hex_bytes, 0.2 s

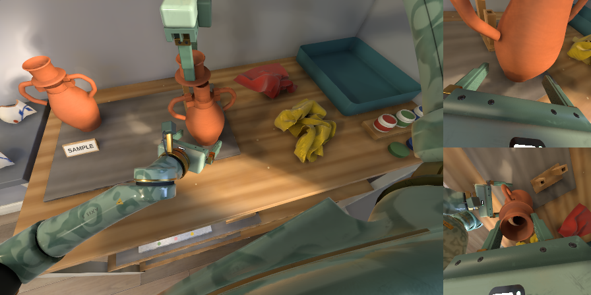R -62 230 355, -1 100 0, 2 0 100, 56. L -66 440 316, 30 47 83, 94 0 -34, 110. Base. Camera 490, 0 84 55, 100 0 0

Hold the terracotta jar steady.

76C8148467ED7FE7BE9517FB80684580780980500B800800800
